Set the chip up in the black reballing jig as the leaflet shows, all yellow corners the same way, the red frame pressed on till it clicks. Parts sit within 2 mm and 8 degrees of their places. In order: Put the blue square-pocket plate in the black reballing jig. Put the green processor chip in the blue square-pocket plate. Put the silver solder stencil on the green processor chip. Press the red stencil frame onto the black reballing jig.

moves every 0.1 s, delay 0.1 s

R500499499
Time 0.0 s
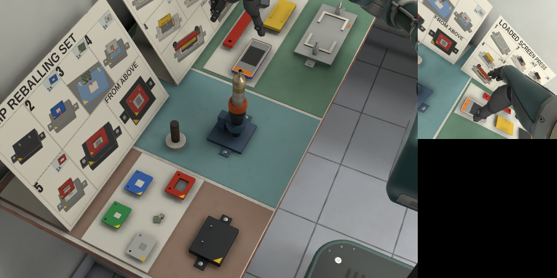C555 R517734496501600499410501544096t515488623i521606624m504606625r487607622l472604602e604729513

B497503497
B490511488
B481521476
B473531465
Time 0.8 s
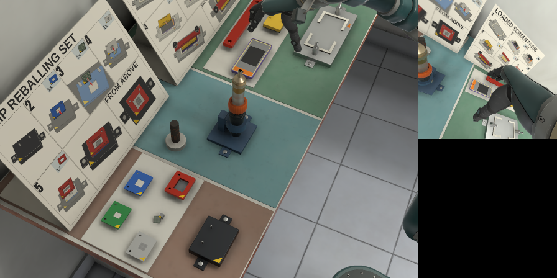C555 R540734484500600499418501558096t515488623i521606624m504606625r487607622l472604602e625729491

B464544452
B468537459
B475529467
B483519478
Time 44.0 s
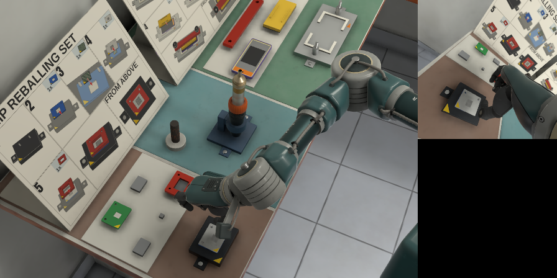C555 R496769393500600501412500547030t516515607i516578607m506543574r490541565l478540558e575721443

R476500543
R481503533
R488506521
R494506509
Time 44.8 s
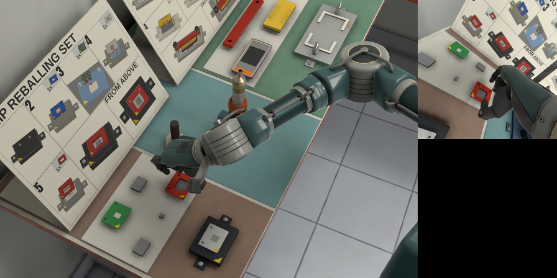C555 R484771414500600500411500547030t516515607i516578607m506543574r490541565l478539559e578719445

hold
hold
hold
R500500498
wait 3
R500507499t499497504i499503505
R499515499
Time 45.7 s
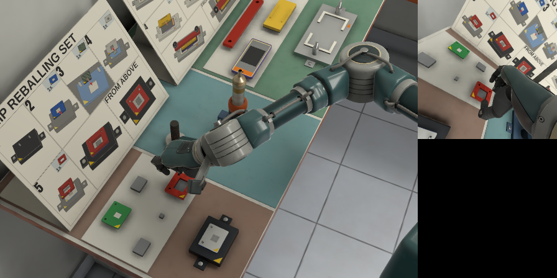C555 R484771413500600501412500547030t516515607i516578607m506543574r490541565l478539559e578719445

R499517499
R500513499t500499501
R501507499
hold
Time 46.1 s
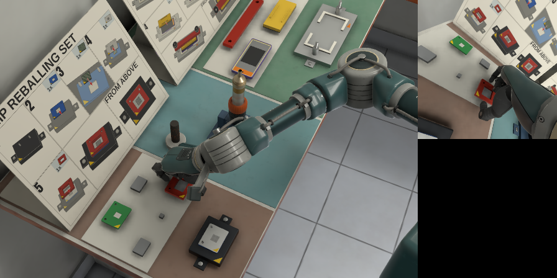C555 R484777413500600500411500547035t515512611i515581612m506543574r490541565l478539559e578723444

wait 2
Rt501505495i501496495
hold
Ri501496497
Rt501504499i501496500
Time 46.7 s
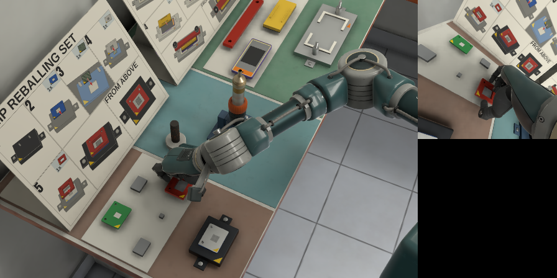C555 R484778413500600500412500547029t516516607i516577608m506543574r490541565l478539559e579723444

Rt501505500i501495500
R500500499i500501500
Rt500503499i500497499m500500499l501500500
Rt500506498i501493497m500500497r500500498l501500498
Rt500509498i501488497r500500497
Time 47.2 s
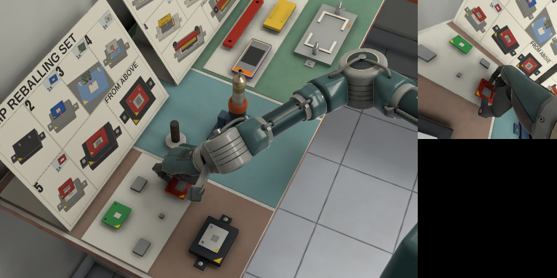C555 R484778413500600500412500547026t517519607i516576608m506543574r490541565l478539559e579723444

Rm500500497l501500497
Ri502489497m500500497r500500497
Rm500500497r500500497l501501498
Rm500500497l500500498
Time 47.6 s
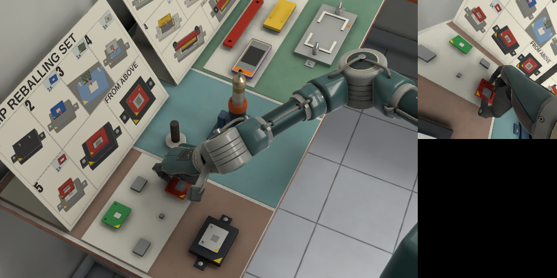C555 R484778414500600501412500547026t517518607i516576608m506543570r490540562l479539556e579723444

Rm500500497r500500497l500500498
hold
R500495498t500510497m500500497r500501497l500501498
R501486498
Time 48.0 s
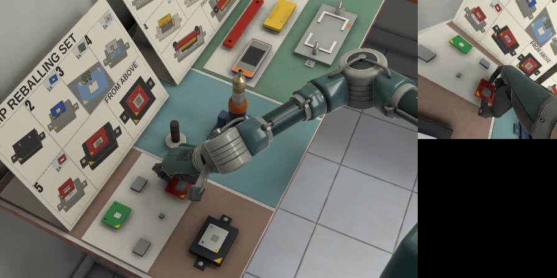C555 R484778414500600501412500547026t516518607i517576608m506543566r490540559l479540554e579723444

R505480489e498489502
R514482473m500501498r500501499l500501499e498492501
R521488459e495498497
R525495453e492504493
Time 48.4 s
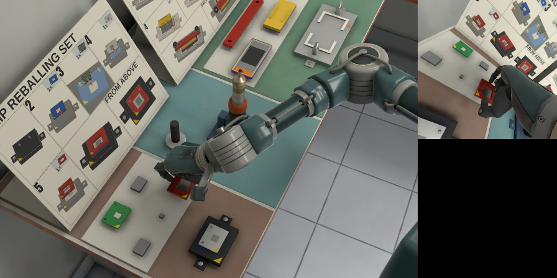C555 R487771408500600500412500547026t516519607i517576608m506544564r490541557l478541552e578720445

R526499452r499501499l500501499e490505491
R526501452e487506488
R521502460e488507488
R515506472500501499500e491508490
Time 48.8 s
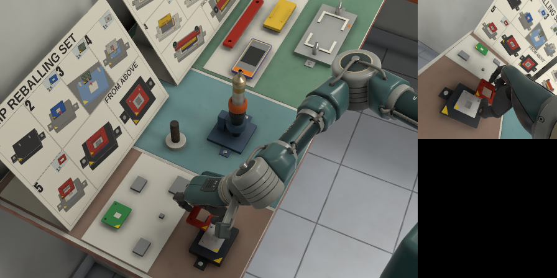C555 R498770389499600501412499547026t516519607i517576608m506544563r490542556l478542551e574722441

R508506485
R503504494
hold
hold
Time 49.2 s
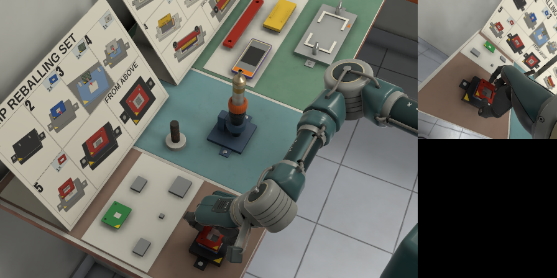C555 R502772381500600501412500547026t516519607i517576608m506544563r489543556l478542551e571724438

hold
R501501499
R501503499
R501504499
R500504499
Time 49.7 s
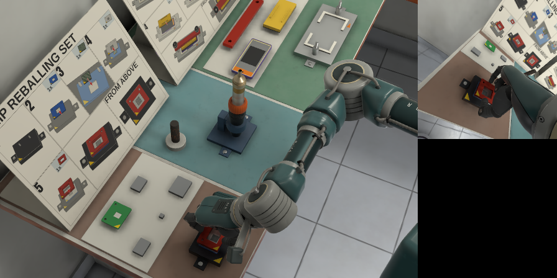C555 R502773381500600501412500547026t516519607i517576608m506544563r489543556l478542551e571725438

R500503499
R500502499
R500502499
R500502499
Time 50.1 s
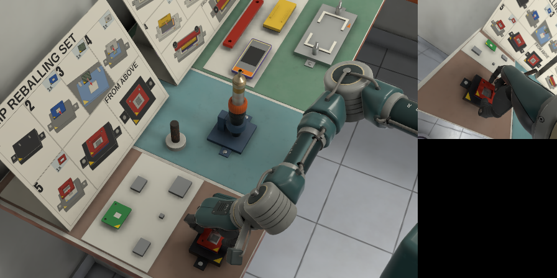C555 R502774381500600501412500547026t516519607i517576608m506544563r489543556l478542551e572725438

hold
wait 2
R500502499t501516495i502484494m500500501l501499501
R500505499t502523492i504477490
R500507499t502524491
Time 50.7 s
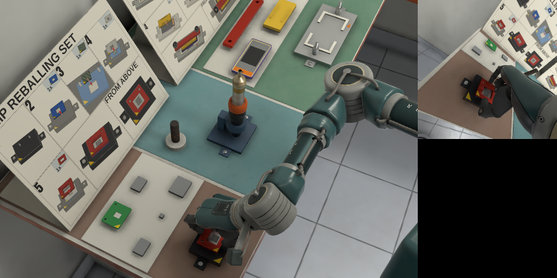C555 R502775381500600501412500547026t516519607i517576608m506544563r489543556l478542551e572726438

R500509499i503476489m500501499
R500510498l500500499
R500512499
hold
